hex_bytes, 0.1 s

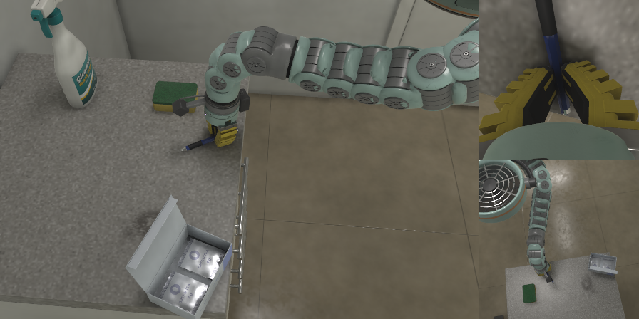R -43 798 608, -7 100 -3, -42 0 91, 7. Camera 1680, 0 83 56, 100 0 0

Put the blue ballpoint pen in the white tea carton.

8058007BE800800800F02
